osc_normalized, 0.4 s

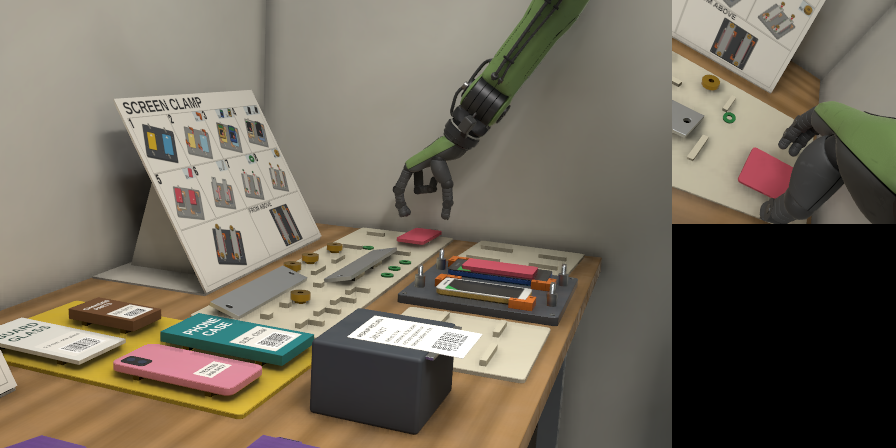R 129 -634 67, -3 6 -100, 62 -78 -6, 63, tips 15 8 125, 24 86 125, 7 86 125, -10 40 66. Base. Camera 849 687 345, -38 -90 -20, -93 38 4

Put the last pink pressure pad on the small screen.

[-0.012, -0.100, -0.057, -0.051, -0.014, 0.097, -0.32, 0.000, 0.000, 0.000, 0.000, 0.000, 0.000, 0.000, 0.000, 0.000, 0.000, 0.000, 0.000, 0.000, 0.000, 0.000]
